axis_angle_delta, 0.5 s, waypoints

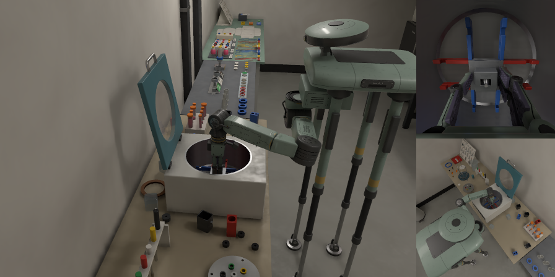R 574 250 129, 0 0 -100, 0 100 0, 54. Base. Camera 452 1494 1036, 11 -85 -52, -99 -13 0

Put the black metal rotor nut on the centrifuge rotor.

position: 0.7 1.5 4.8; rotation: -0.06 -0.06 1.00 15.5; gripper: 4.9
base: 0.0 0.0 0.0
